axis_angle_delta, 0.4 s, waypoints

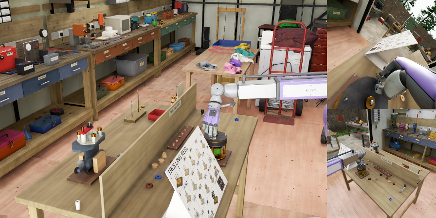R 659 255 145, 1 0 -100, -2 100 0, 12, tips 15 33 122, 25 60 122, 6 61 123, -9 32 78, -19 32 70. Base. Camera 333 1837 907, 33 -87 -36, -94 -35 0

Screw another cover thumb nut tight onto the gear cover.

position: -0.1 0.0 0.0; rotation: 0.00 0.02 -1.00 31.3; gripper: 0.0; thumb: 0.1 1.0 -0.4; index: -0.2 -0.5 -0.1; middle: 0.0 -0.4 -0.2; ring: 0.0 -0.1 -0.4; little: 0.2 -0.1 -0.4
base: 0.0 0.0 0.0
